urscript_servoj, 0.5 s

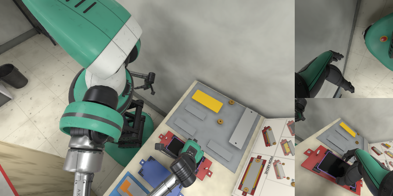R joints 31 83 -26 131 92 -55 -17, 402 -207 899, 0 0 -100, 54 84 1, 64, tips 15 6 125, 24 85 125, 6 85 125, -10 40 65, -21 39 58. L joints -34 9 5 121 -7 -98 24, 96 308 605, -80 -2 -60, -51 -51 69, 96, tips 15 12 123, 21 -106 124, 4 -106 125, -13 -107 122, -28 -104 102. Torso joints 211. Base. Camera 275 -340 1574, -10 50 -86, 99 13 -4
servoj([0.5497, 1.4419, -0.4560, 2.2821, 1.6143, -0.9681, -0.2971]) # right
rq_move(85) # right
set_thumb([0.015, 0.006, 0.125]) # right
set_index([0.024, 0.085, 0.125]) # right
set_middle([0.006, 0.085, 0.125]) # right
set_ring([-0.010, 0.040, 0.065]) # right
set_little([-0.021, 0.039, 0.058]) # right
servoj([-0.5997, 0.1643, 0.0817, 2.1188, -0.1142, -1.7113, 0.4231]) # left
rq_move(0) # left
set_thumb([0.015, 0.012, 0.123]) # left
set_index([0.021, -0.106, 0.124]) # left
set_middle([0.004, -0.106, 0.125]) # left
set_ring([-0.013, -0.107, 0.122]) # left
set_little([-0.028, -0.104, 0.102]) # left
set_torso([0.211])
set_base([0.000, 0.000, 0.0000])

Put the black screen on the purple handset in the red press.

servoj([0.5443, 1.4530, -0.4555, 2.2947, 1.6137, -0.9576, -0.2890]) # right
rq_move(128) # right
set_thumb([0.015, 0.019, 0.124]) # right
set_index([0.024, 0.078, 0.126]) # right
set_middle([0.006, 0.078, 0.125]) # right
set_ring([-0.010, 0.040, 0.064]) # right
set_base([0.000, 0.000, -0.0002])
